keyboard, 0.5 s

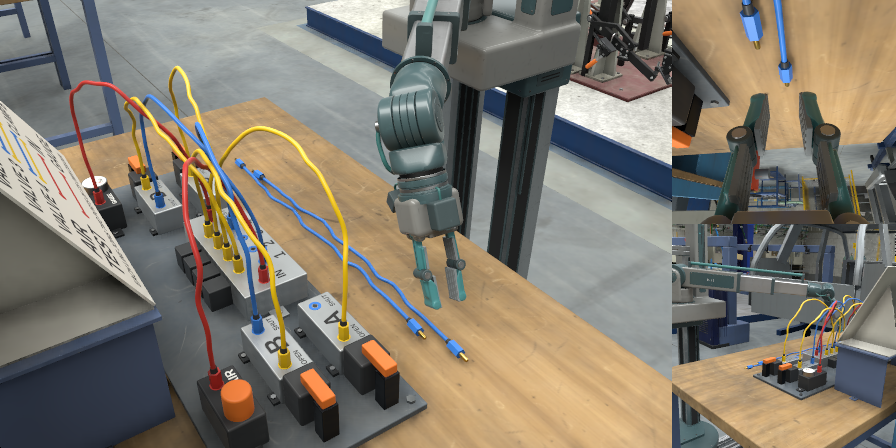R 126 554 665, 18 90 -40, 91 0 42, 25. Camera 633, -2 55 83, 100 3 0

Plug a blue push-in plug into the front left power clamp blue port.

> d6 f22 s10 k13 q2 l7 x2
